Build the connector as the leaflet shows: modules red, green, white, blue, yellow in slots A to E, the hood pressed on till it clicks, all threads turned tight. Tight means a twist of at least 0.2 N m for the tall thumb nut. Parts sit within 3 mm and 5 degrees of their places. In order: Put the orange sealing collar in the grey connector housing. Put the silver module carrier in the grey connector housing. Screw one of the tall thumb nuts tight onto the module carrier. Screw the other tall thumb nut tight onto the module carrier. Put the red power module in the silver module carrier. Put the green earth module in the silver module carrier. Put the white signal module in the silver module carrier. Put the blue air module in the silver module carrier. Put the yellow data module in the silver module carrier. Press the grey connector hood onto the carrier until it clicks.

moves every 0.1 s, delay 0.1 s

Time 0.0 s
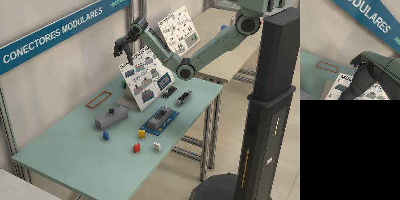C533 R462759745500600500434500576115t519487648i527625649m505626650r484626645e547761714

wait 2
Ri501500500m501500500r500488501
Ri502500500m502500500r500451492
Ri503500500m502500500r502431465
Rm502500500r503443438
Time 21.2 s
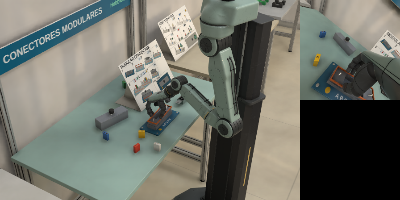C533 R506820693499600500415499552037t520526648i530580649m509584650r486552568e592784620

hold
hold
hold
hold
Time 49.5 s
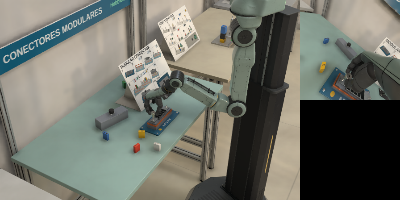C533 R503810686501600499415501552016t519538648i531575650m508572650r487551567e608790669

R500501500
R501502500
R501504499
R500506499
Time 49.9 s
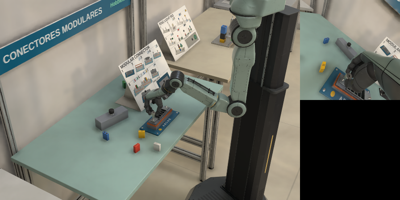C533 R503811686501600499415501552016t519538648i531575650m508572650r487551567e609790669

R500506500
R500505500
R500505500
R501507500
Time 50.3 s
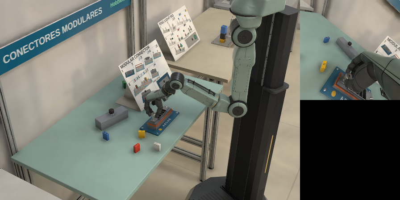C533 R503813685500600499415501552015t519538648i531574650m508572650r487551567e610790669

R501509500
R499499500
R499495500
hold
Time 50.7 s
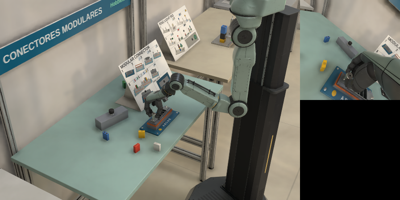C533 R503813686501600499415501552015t519539648i531574649m508572650r487551567e610790669

hold
hold
hold
R500501500
